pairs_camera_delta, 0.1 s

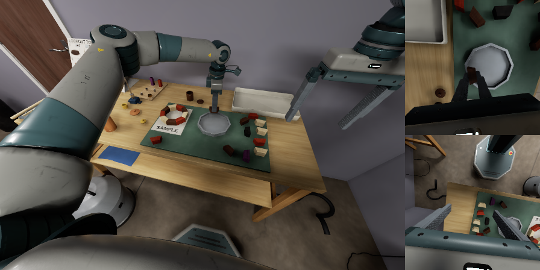R 314 -42 372, 0 66 75, -98 -16 14, 128. L 62 -143 709, 0 66 75, -5 75 -66, 23. Camera 519, 0 -66 -75

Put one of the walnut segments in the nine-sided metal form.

R: position x=-1 y=+0 z=+0 | L: position x=+1 y=+0 z=+2 rotation rx=+0.3 ry=-0.4 rz=-0.8 grip=-23
